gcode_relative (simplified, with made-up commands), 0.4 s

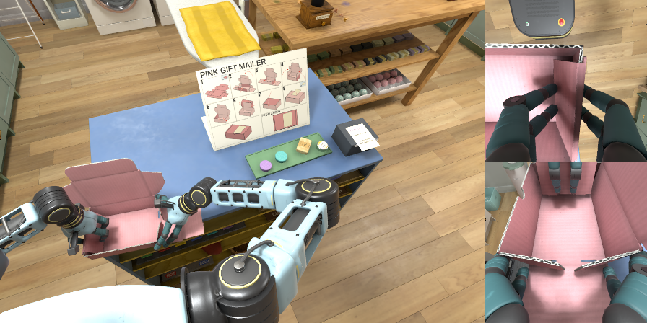R 384 -57 825, 6 71 -70, 100 -7 1, 112, tips 18 -81 122, 19 90 117, -19 66 130, -19 -67 130. L 396 136 831, 1 1 -100, 6 100 1, 25, tips 18 22 130, 19 -20 130, -19 -20 131, -19 22 130. Base. Camera 26 -212 1627, 53 -17 -83, -27 -96 2

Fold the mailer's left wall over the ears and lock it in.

T2 G91 G1 X-0.4 Y4.7 Z0.2 A0.0 B0.0 C0.0 S0.0
T2 M100 (thumb) 0.0 -9.6 -5.9
T2 M100 (index) 0.0 11.2 -8.9
T2 M100 (middle) 0.0 9.7 -7.9
T2 M100 (ring) 0.0 -13.2 -11.1
